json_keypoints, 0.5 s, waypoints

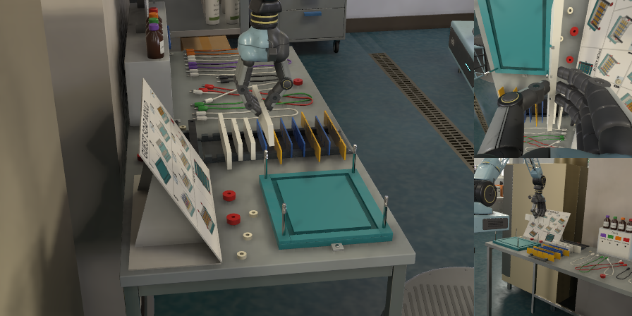R 661 302 1122, 3 3 -100, 98 21 3, 6, tips 0 -16 175, 30 14 178, 0 13 178, -30 13 177. Base. Camera 570 1829 1736, 9 -89 -44, -100 -9 -2
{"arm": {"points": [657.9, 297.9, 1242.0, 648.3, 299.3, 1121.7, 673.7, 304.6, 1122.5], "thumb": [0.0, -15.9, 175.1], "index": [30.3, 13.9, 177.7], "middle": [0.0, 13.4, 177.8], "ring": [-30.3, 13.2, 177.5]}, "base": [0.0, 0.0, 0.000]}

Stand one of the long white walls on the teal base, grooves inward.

{"arm": {"points": [605.8, 376.4, 1142.2, 599.5, 379.9, 1022.0, 619.1, 384.1, 1022.8], "thumb": [0.0, 6.0, 164.5], "index": [30.3, 3.1, 173.6], "middle": [0.0, 1.5, 172.8], "ring": [-30.3, 2.3, 172.7]}, "base": [-0.1, 0.0, 0.000]}
